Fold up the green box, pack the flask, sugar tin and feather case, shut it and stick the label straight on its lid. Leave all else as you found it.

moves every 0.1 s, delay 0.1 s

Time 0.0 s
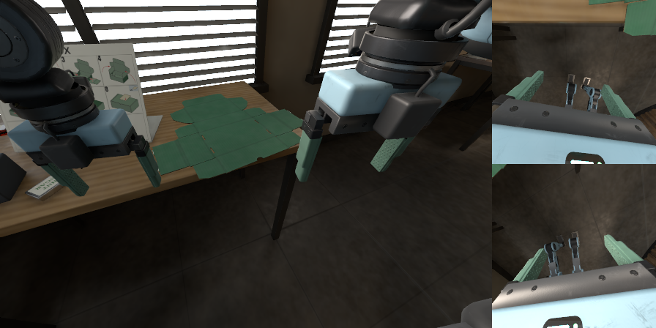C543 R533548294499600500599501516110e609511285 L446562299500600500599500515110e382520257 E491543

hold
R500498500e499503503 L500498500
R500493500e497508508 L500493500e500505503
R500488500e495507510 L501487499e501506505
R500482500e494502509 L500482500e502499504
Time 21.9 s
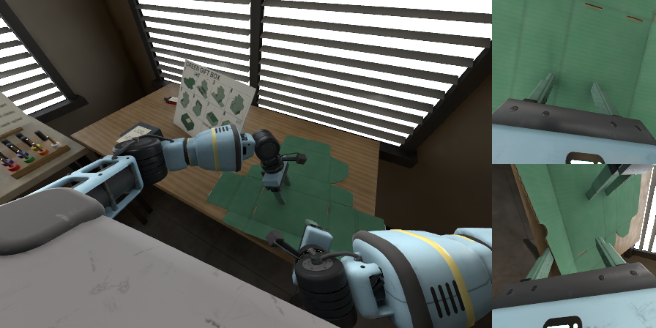C548 R539620293517579558530439574064e608559259 L535633334540590484462500407070e440578321 E522548

R512495528493495511500e525483480
R512500529492496511500
R512505528491497511500
R511510526490497510500
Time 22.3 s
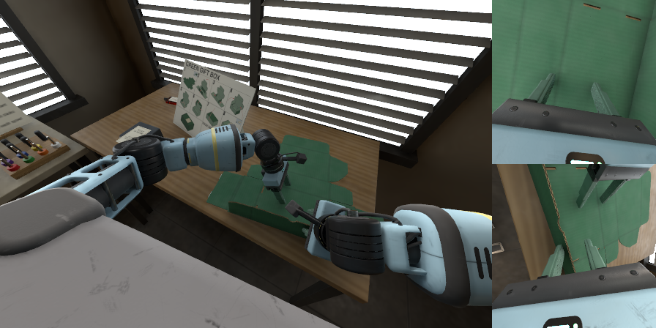C548 R543618302502586550533452581040e615554252 L536633334540590484463500407070e440578321 E522548

R510513524490498509500
R509515520492499508500
R508515516493500505500
R506511512496500503500
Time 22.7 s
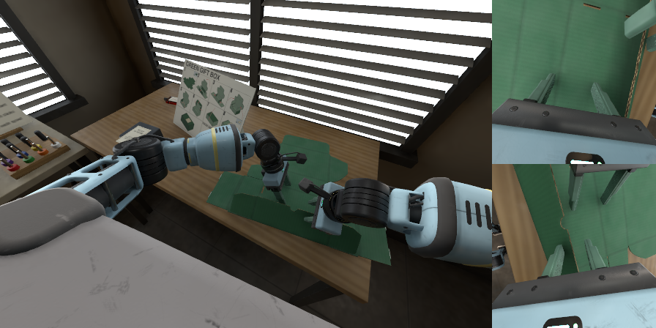C548 R547624311486592535536471589041e617555250 L536633334540590484463500407070e440578321 E522548

R505509509
hold
R504506507501501499500
hold
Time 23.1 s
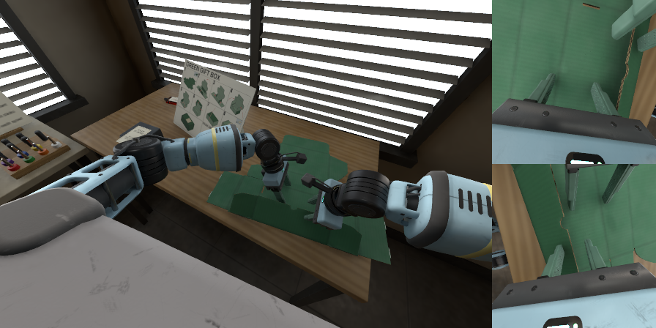C548 R547625313484593532536475590041e617555251 L536633334540590484463500407069e440578321 E522548

hold
hold
hold
hold
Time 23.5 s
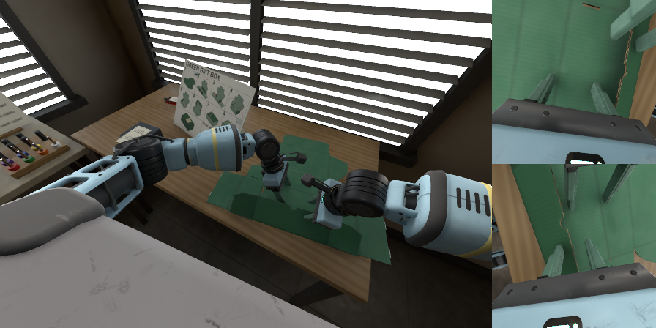C548 R547625313485594532537476590041e616555251 L536633334540590484463500407069e440578321 E522548

R503504505
hold
hold
hold
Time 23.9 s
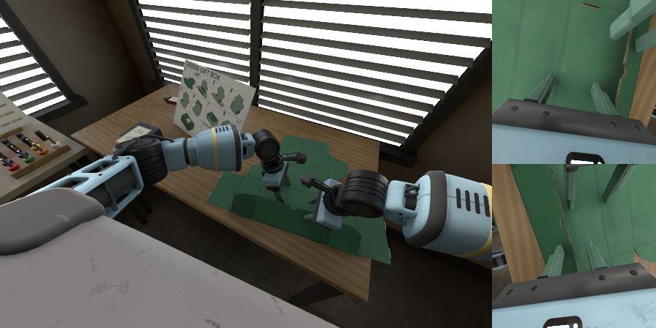C548 R547625313485594532537475590041e616555251 L536633334540590484462500407069e440578321 E522548

hold
L498507499500500501500
L494497501500499501500
L490486504500496502507
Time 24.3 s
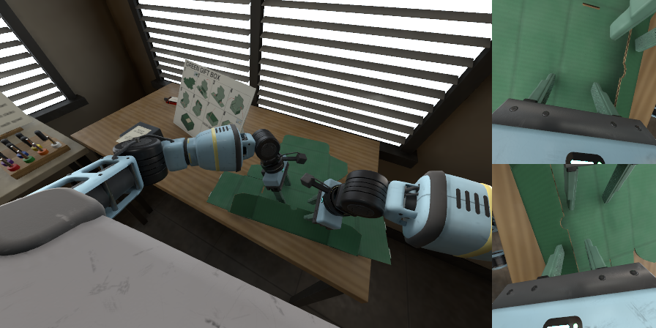C548 R547625313485594532537475590040e616555251 L535633334540590484463500407070e439578321 E522548

L489481511499486504500
L488486515497476507508
L488493517496469509500
L487496519495466510506e500490503
